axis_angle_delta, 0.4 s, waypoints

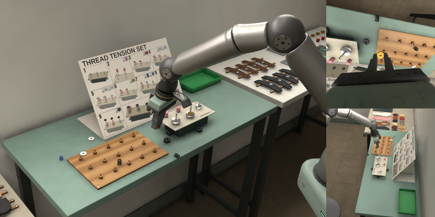R 586 -268 956, 15 -13 -98, 66 75 0, 19. Base. Camera 745 866 1685, -13 -85 -50, -99 13 4

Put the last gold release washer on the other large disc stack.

position: -5.9 -6.5 2.1; rotation: 0.58 0.73 0.36 7.8; gripper: 1.4
base: 0.0 0.0 0.0
